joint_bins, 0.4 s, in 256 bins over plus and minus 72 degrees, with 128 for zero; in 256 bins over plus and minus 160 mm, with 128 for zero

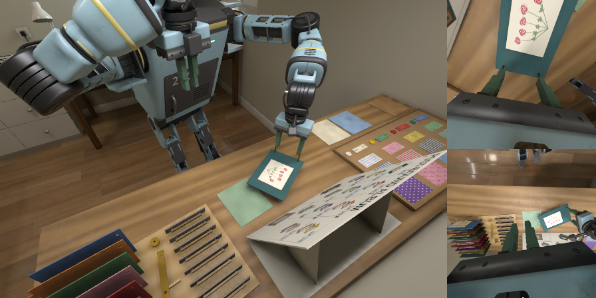R joints 126 42 -67 111 115 -116 77, 387 -194 369, 0 0 -100, 0 100 0, 15. L joints 117 17 -111 81 -81 72 -14, 540 77 82, 1 0 -100, -97 -24 0, 66. Torso joints 454. Base. Camera 803 -449 600, -55 47 -69, 67 74 -3

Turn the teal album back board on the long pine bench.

128 128 128 128 128 128 128 36 131 128 126 140 126 125 182 168 128 128 128 128
